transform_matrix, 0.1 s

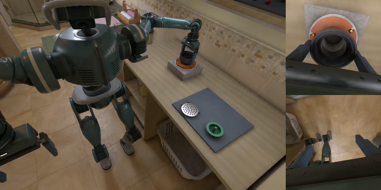R 394 -306 1153, 0 0 -100, 0 -100 0, 110. L 64 624 990, 0 -1 -100, -99 13 0, 105. Base. Camera 665 -142 1569, -57 38 -73, 54 84 2
right matrix: 1.000 0.000 0.000 0.394 0.000 -1.000 0.000 -0.306 0.000 0.000 -1.000 1.153; gripper: 0.110
left matrix: -0.127 -0.992 -0.001 0.064 -0.992 0.127 -0.005 0.624 0.005 0.001 -1.000 0.990; gripper: 0.105
base: 0.000 0.000 0.000

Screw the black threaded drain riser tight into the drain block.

right matrix: 1.000 0.000 0.000 0.394 0.000 -1.000 0.000 -0.307 0.000 0.000 -1.000 1.153
left matrix: -0.127 -0.992 0.000 0.064 -0.992 0.127 -0.004 0.624 0.004 0.000 -1.000 0.980; gripper: 0.095
